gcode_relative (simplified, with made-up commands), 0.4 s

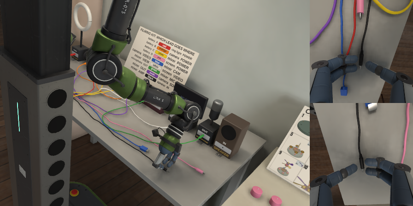R 184 -351 13, 0 -2 -100, 100 3 0, 15, tips 0 -17 130, 12 15 131, -12 15 130. L 188 413 13, 0 0 -100, -100 0 0, 16, tips 0 17 129, 12 -16 130, -12 -16 131. Base. Camera -512 -755 742, 70 51 -50, 66 -73 18

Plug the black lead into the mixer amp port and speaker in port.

T1 G91 G1 X-0.1 Y0.8 Z-8.2 A-0.1 B0.0 C1.5 S15.3
T2 G91 G1 X-0.1 Y-1.2 Z-7.4 A0.0 B0.0 C0.0 S15.8
